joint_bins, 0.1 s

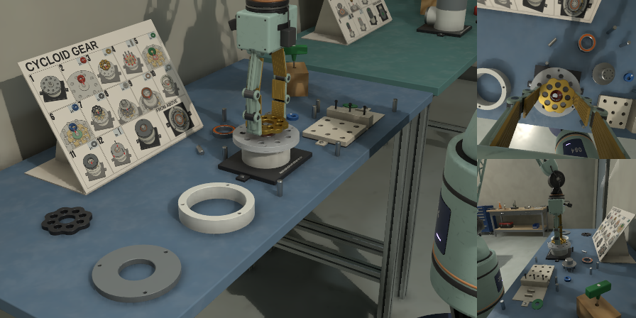R joints 1 18 134 0 28 22, 537 -10 112, 0 0 -100, -40 -92 0, 91. Torso joints 31. Base. Camera 364 1304 653, 16 -88 -44, -99 -17 -2

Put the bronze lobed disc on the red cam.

128 128 128 128 128 128 119 128 128 128 128
